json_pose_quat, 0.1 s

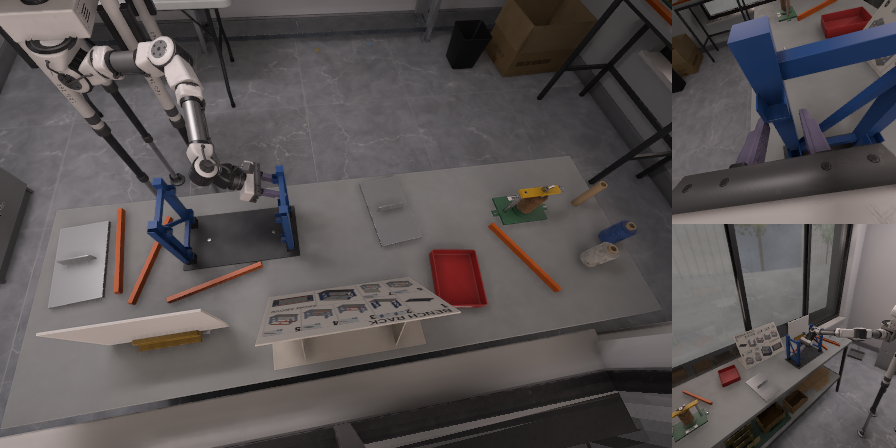R 719 576 176, 5 86 -51, 100 -5 1, 40. Base. Camera 1243 598 981, -42 13 -90, 20 98 5
{"arm": {"position": [0.719, 0.576, 0.176], "rotation": [0.337, -0.628, -0.601, -0.360], "gripper": 0.040}, "base": [0.000, 0.000, 0.000]}

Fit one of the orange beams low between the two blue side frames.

{"arm": {"position": [0.718, 0.558, 0.188]}}
